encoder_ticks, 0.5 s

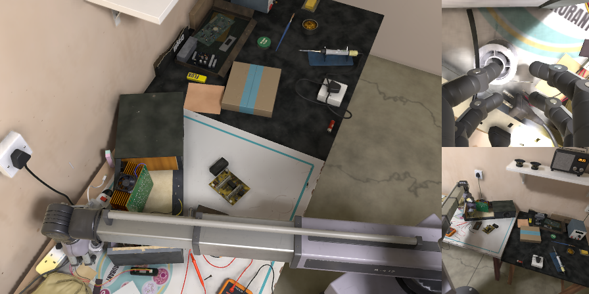R joints -53 204 204 -4 -89 -99, 605 698 789, 6 -3 -100, -88 48 -7, 28, tips 18 -22 146, 18 22 147, -18 22 147, -18 -22 147. Torso joints 705. Camera 24 587 2032, 46 -27 -85, -53 -85 -2
1450,204,204,2004,1032,923,28,18,-22,146,18,22,147,-18,22,147,-18,-22,147,705

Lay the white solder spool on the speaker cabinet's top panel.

1450,204,204,2004,1032,923,28,18,-23,146,18,21,147,-18,22,147,-18,-22,146,693
